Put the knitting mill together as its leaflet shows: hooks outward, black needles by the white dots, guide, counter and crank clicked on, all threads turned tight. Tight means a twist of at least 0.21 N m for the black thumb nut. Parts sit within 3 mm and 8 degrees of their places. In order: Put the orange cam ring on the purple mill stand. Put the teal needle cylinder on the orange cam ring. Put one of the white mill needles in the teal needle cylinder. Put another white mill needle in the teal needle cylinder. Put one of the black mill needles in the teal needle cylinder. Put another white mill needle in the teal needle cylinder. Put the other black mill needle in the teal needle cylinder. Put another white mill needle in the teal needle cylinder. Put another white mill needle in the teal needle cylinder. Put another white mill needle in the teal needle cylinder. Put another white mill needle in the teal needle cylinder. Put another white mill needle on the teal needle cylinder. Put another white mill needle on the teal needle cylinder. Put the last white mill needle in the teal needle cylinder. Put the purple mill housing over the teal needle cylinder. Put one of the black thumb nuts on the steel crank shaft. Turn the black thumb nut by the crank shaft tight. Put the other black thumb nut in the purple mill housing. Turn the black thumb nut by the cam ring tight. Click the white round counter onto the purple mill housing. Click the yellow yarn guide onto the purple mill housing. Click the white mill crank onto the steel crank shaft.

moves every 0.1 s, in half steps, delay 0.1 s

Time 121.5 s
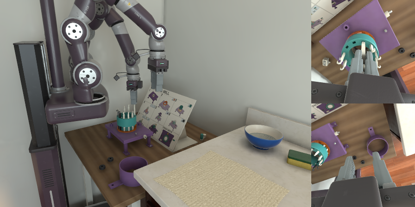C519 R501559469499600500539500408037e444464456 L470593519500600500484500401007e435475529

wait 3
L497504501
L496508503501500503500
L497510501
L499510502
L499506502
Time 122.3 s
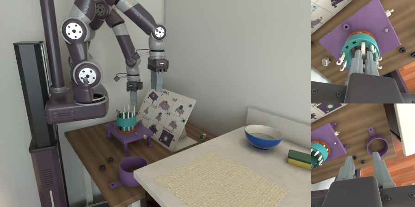C519 R501559469500600500539500408037e444464456 L470594519499600500485500401007e437476529

hold
hold
hold
L498518499
L498536499
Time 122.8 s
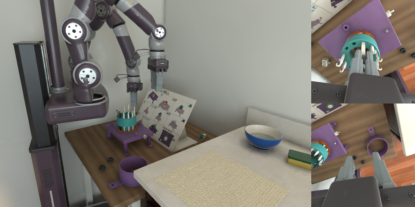C519 R501559469500600500539500408037e444464456 L470595520499600500484500401007e437477529

L500546500
L499546502
L499534502
L497520501
L498508499
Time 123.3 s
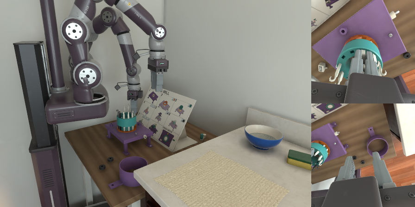C519 R501559469500600500539500408037e444464456 L470606520498600500484500401007e445484527

hold
hold
L499502502
L499508502
L500510500
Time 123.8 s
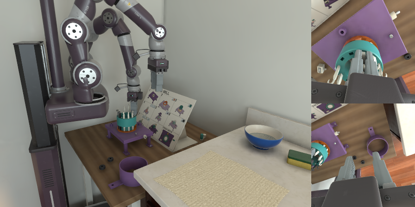C519 R501559469499600500539500408037e444464456 L470608519499600500484500401007e446485526

L500508500
hold
hold
hold
L500500500500500500510
L500500500500500500505
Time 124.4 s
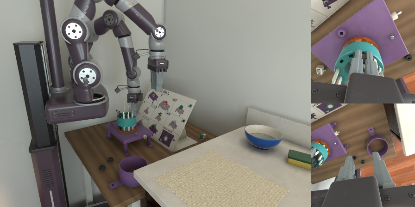C519 R501559469500600500539500408037e444464456 L470610519499600500485500401007e447486526

hold
hold
hold
hold
L497488501
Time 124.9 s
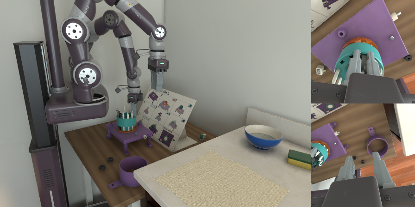C519 R501559469499600500539500408037e444464456 L470610519499600500484500401012e447486526

L497470501
L495452509500502500500
L492440520500504500500
L485442546500510500500
L479454579500516500500
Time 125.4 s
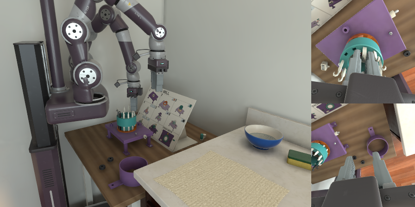C519 R501559469499600500539500408037e444464456 L469600521499600500483500401013e441480529

L475466607502522501500
L476476632503524499500
L484484634503526499500
L494486628504528500500
L507490624504528500500
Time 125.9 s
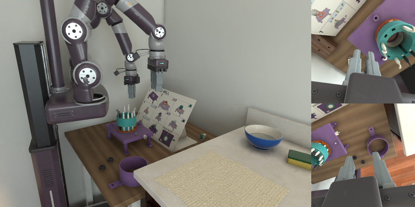C519 R500559469500600500539500408037e444464456 L464592548500600498464498407012e432472545

L516494624504526500500
L525500624504526500500
L533508621504528500500
L542518617504528500500
L553528609504526500500
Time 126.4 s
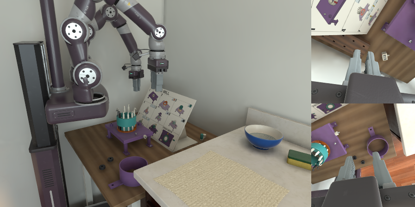C519 R501559469500600500539500408037e444464456 L470591581500600498441499419012e435476562

L561538600504526500500
L569544593503528499500
L565550582503524499500
L557556568504520497500
L538558547504514497500
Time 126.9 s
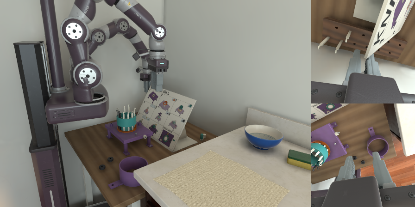C519 R501559469500600500539500408037e444464456 L486602607499600498423498436012e448494578

L519558524502508496500
L507552508
L502542501
L500530500503500499500
hold
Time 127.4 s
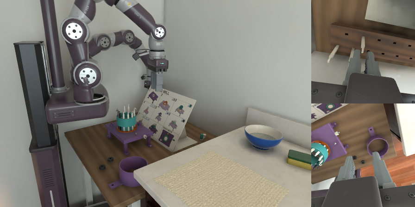C519 R501559469500600500539500408037e444464456 L492616613500600499419500441012e453508584

hold
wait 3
L499498497
hold
L499498497
hold
